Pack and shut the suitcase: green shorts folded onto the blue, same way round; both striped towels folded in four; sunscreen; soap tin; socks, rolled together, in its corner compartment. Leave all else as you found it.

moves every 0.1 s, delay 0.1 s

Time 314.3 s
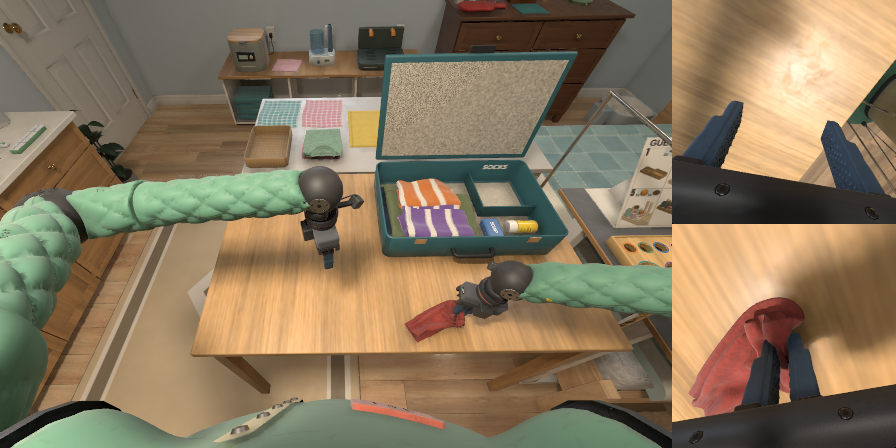C552 R582703324478597504596522481010e680578272 L489653341500600500527500404071e360608332 E500552

R498498501498497491500
R498497501498497491500
R498496500499497491500
R498496500499497490497
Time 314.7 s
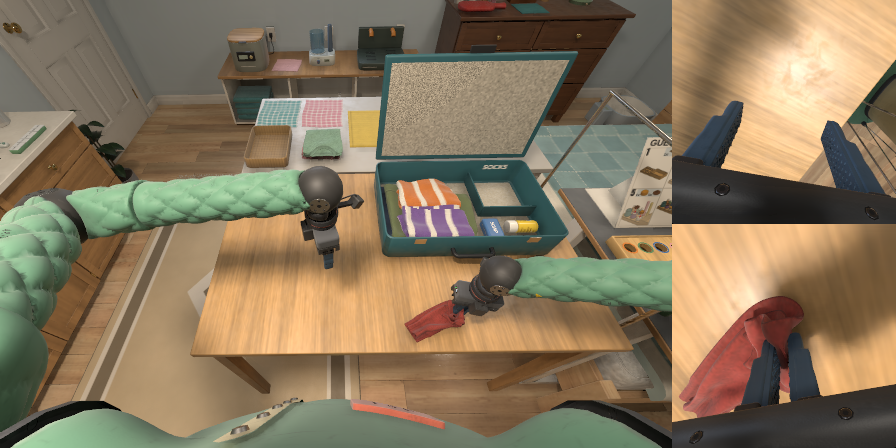C552 R581701324490599502598510485009e678579277 L488653341500600500527500404071e360608332 E500552

R497496500498497489500
R496495500498497489500
R497494500499496489500
R495493500499494489500e495499512
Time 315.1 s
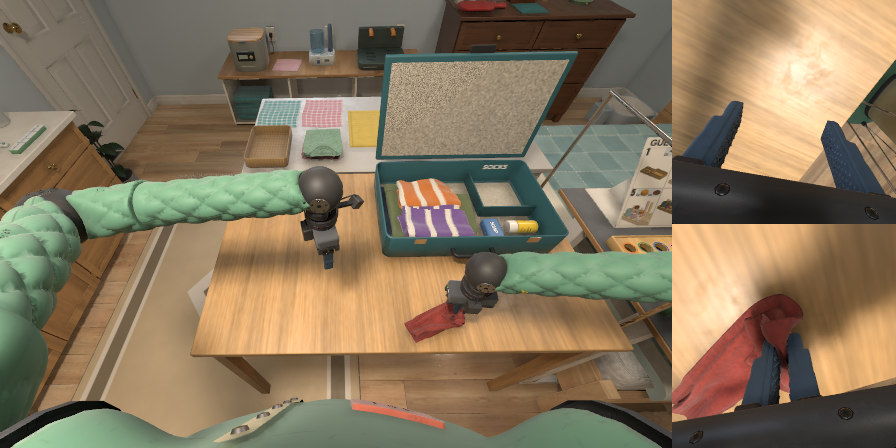C552 R580699323505600500599495489009e675582283 L488653341500600500527500404071e360608331 E500552

R493492499499494490500
R491492499499493490500
R491493499499493489500
R491495499500493489500
